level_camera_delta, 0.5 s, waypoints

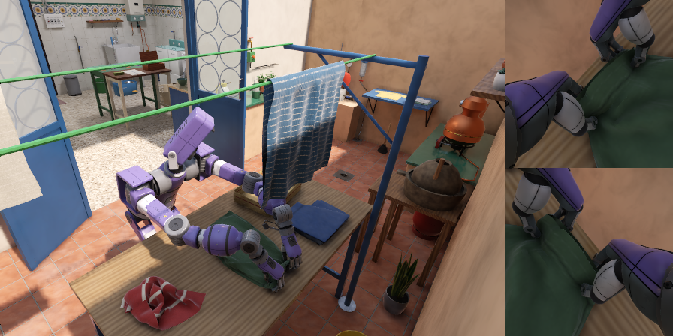R 112 981 788, -6 100 2, 95 6 -32, 10, tips 17 37 121, 21 62 124, 4 63 125, -13 61 122. L 187 981 886, -3 100 6, -49 -6 87, 14, tips 16 -35 122, 21 -63 124, 4 -65 125, -13 -62 122. Base. Camera 995, 2 50 87, 100 -4 0

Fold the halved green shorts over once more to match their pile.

R499505499500500501530t498480503i500513502m500511500r501511499 L501505501501500500522t499515503i500491501m500493501r500490500 B500500500
